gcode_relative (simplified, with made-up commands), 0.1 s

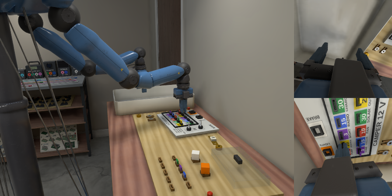R 640 -305 63, 0 0 -100, -90 44 0, 4. L 616 20 134, 0 0 -100, -34 -94 0, 94. Base. Camera -293 -1116 497, 62 74 -28, 76 -65 -4

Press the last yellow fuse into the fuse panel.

T1 G91 G1 X-0.1 Y-0.1 Z-1.9 A0.0 B0.0 C0.0 S0.3
